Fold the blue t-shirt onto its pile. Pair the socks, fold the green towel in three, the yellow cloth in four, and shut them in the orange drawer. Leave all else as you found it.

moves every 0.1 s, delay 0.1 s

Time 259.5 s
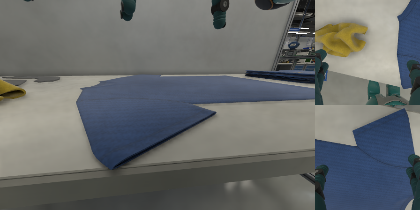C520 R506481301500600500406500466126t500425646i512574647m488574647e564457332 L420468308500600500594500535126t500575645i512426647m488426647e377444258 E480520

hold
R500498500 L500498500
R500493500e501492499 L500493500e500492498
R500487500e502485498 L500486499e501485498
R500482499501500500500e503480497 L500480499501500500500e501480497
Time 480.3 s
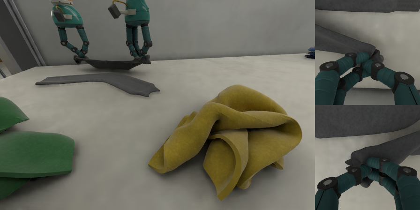C532 R482514359500600500426500568000t500496641i512506644m488506644e534460306 L417514376499600503403500475000t500501641i512494645m488505641e405461301 E500532

R500479489e510487502 L499477487
R500480489 L499479488m500511494
R500488493499500500500 L500487492t500479486
hold
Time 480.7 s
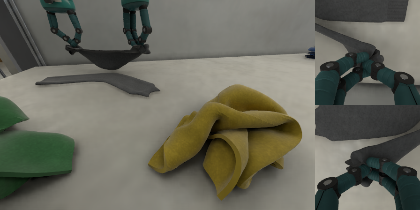C532 R482505354500600500426500567000t500496641i512506644m488506644e539454307 L416504371499600503403500475000t500501641i512494645m488505641e398456297 E500532

R500501500 Li500523488m500511493
hold
hold
hold
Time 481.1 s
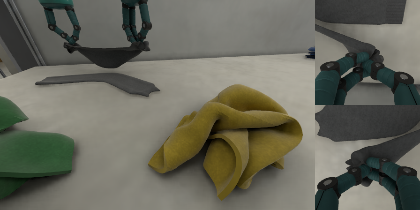C532 R482504353500600500426500567000t500496641i512506644m488506644e539453307 L417503370499600503403500475000t500501642i512494645m488505641e398456297 E500532

hold
Li500512494m500512493
hold
Lt500483488i500512493m500514492
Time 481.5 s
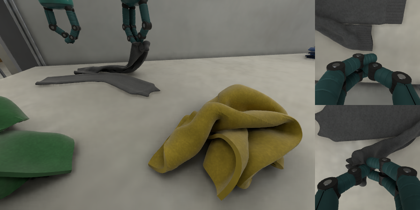C532 R482504353500600500426500567000t500496641i512506644m488506644e539453307 L416503370499600503403500475000t500495639i512506641m488505641e398456297 E500532

Lt500510506i500490505m500491505
hold
Lt500509505
hold
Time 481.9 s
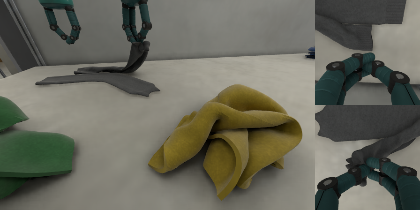C532 R482504353500600500426500567000t500496641i512506644m488506644e539453307 L416503370499600503403500475000t500497641i512503643m488502643e398456297 E500532

Lt500509504i500492503m500493503
hold
Lt500510504
Li500491504m500492503
Lt500509503i500491504m500493503
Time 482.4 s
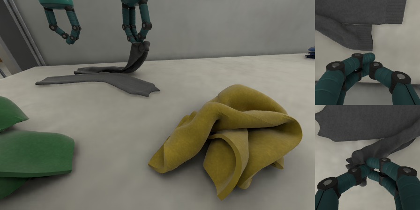C532 R482504353500600500426500567000t500496641i512506644m488506644e539453307 L416503370499600503403500475000t500498641i512504643m488502643e398456297 E500532

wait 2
Lt500508503
hold
Lt500508502
R501500500 Lm500492504
R506500501 L504500497t500508502m500491504
R508500501 L506499495499500499500t500508503i500489505
R505500500
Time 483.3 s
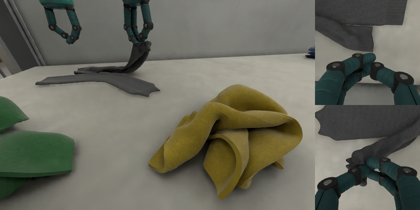C532 R483504354500600500426500567000t500496641i512506644m488506644e540453307 L418503369499600503403500475000t500499640i512505642m488503643e398456297 E500532

Lt500509503m500490505
hold
Lt500509502
hold
L500500500500502500500t500510503m500489505
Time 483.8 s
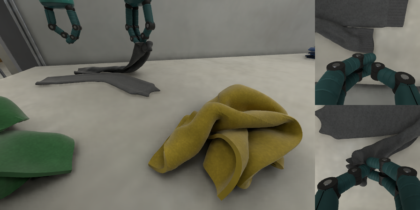C532 R484504354500600500426500567000t500496641i512506644m488506644e542454308 L418503369500600502403501475000t500500639i512505642m488504642e397456297 E500532

L501500500500508500500t500513503i500485506m500486505
L501501499500514500500t500519504i500479507m500480506
L502501499500515500500t500520504i500476507m500477506
L501501500500515500500t500522505i500474507m500475507
